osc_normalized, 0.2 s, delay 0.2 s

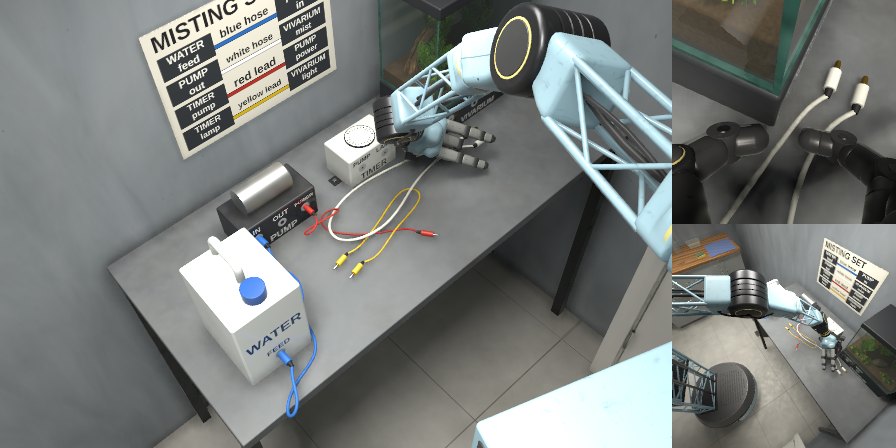R 969 -141 25, 38 -54 -75, -76 -65 8, 25, tips 0 -25 158, 30 123 158, 0 23 160, -30 125 157. Camera -18 392 1106, 61 -17 -78, -36 -93 -8

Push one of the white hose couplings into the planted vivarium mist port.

[-0.067, -0.026, -0.028, 0.000, 0.000, 0.000, 0.68, 0.000, 0.000, 0.000, 0.000, 0.000, 0.000, 0.000, 0.000, 0.000, 0.000, 0.000, 0.000]
